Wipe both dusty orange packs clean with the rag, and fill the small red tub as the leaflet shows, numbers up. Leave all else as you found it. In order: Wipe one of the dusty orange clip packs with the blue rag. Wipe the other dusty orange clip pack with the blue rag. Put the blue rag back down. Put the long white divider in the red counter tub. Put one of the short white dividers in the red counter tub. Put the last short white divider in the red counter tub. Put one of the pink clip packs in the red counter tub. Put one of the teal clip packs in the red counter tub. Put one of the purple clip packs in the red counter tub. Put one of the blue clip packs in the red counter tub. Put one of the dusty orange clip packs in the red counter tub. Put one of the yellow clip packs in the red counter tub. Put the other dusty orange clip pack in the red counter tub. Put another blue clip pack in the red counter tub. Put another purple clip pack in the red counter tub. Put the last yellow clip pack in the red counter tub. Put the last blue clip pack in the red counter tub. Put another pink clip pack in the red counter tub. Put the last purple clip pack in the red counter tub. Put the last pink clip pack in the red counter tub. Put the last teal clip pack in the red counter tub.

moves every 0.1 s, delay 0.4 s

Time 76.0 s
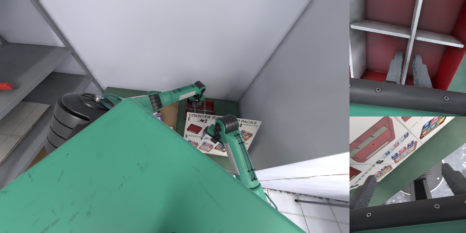C558 R555663307500600500577500436110e582644225 L543700397500600496401500515018e469623346

L446480480508479500532
L440491478509476501500
L439498478509476502500
L439499478508476503500
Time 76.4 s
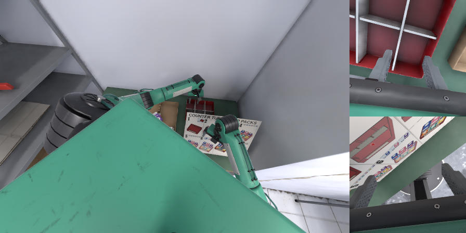C558 R554663307500600500577500436110e582644225 L536684395500600501400500505063e456622348

L438499477508475503500e449497478
L438499477508476504500e452495477
L438499477508476505500
L438499477507476506500
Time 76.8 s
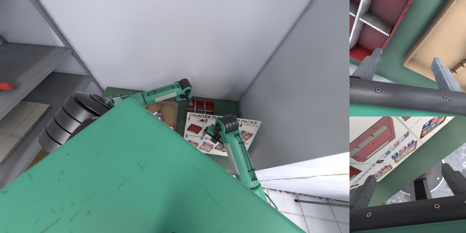C558 R555663307500600500577500436110e582644225 L515680388498599512403501476084e430624342

L437499476507476507500
L437499476506476507500
L437499475506475508500
L438498475505476508500e469484480
